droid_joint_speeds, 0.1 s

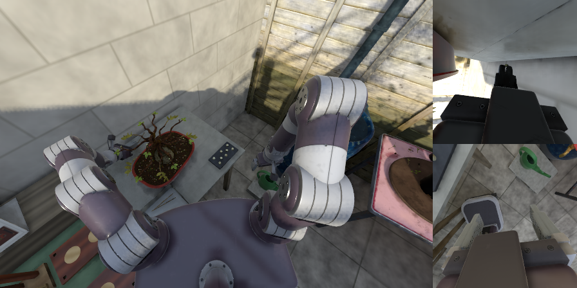R joints 21 3 44 123 -6 2 -14, 302 -281 133, 13 -5 -99, -1 -100 5, 94. L joints 38 68 17 72 -80 -49 -153, 581 383 51, 76 -36 -55, 43 90 -1, 2. Torso joints 729. Base. Camera 11 -10 812, 55 -8 -83, -15 -99 0

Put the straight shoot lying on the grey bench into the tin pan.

[0.01, -0.01, 0.00, 0.02, 0.00, -0.02, -0.01, 0.00, 0.21, -0.16, 0.06, 0.17, -0.15, -0.10, -0.07, 1.00, 0.002, 0.000, 0.000, 0.00]
